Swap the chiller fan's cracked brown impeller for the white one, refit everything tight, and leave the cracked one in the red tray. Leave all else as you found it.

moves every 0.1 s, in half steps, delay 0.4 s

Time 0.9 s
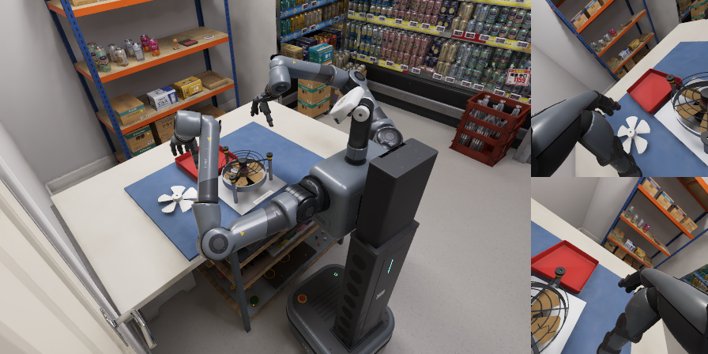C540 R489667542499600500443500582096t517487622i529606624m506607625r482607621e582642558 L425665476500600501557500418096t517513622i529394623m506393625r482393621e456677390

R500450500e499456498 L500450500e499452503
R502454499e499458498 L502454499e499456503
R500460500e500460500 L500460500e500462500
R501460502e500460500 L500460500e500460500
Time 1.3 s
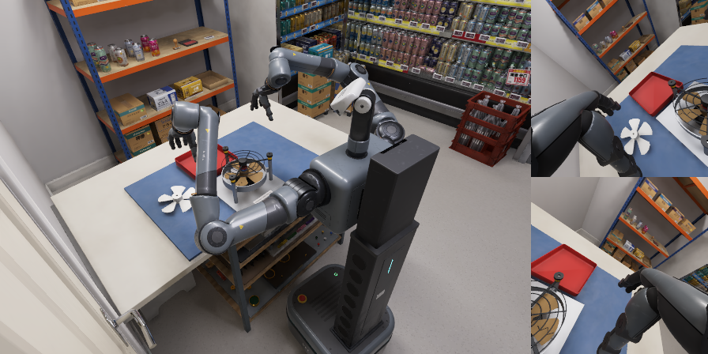C540 R489659542499600500443500582096t517487622i529606624m506607625r482607621e582635558 L425657476500600501557500418096t517513622i529394623m506393625r482393621e456669391

R500462500e501460502 L501462502e500460500
R500460500e501458502 L500460500e500458500
R502456499e500456500 L502454499e500456500
R502456499e500456500 L502456499e500456500
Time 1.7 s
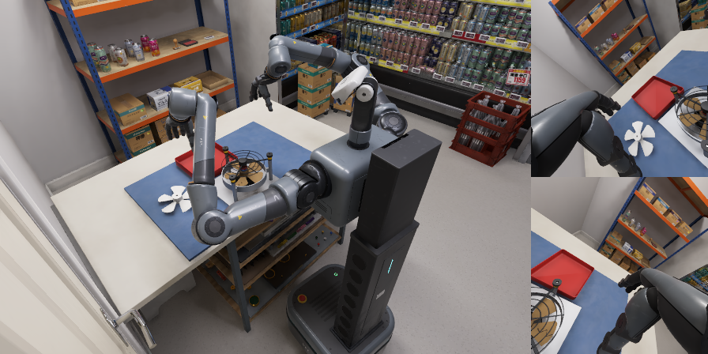C540 R489649542499600500443499582096t517487622i529606624m506607625r482607621e582625557 L425647476500600501557500418096t517513622i529394623m506393625r482393621e456660391

R500456500e500456500 L500458500e500458500
R500456500e500456500 L500456500e500456500
R500458500e500458500 L500456500e500456500
R500456500e500458500 L500456500e500456500
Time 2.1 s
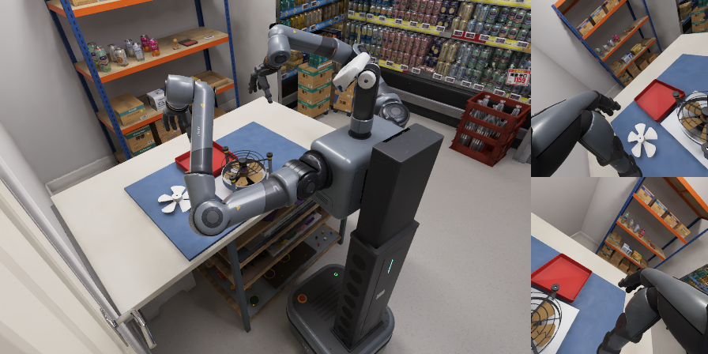C540 R489640542499600500443500582096t517487622i529606624m506607625r482607621e582616557 L425638476500600501557500418096t517513622i529394623m506393625r482393621e456650391

R500458500e500458500 L500458500e500458500
R500460500e500458500 L500460500e500460500
R503458501e500458500 L500458500e500458500
R503458501e501458502 L500458500e500460500
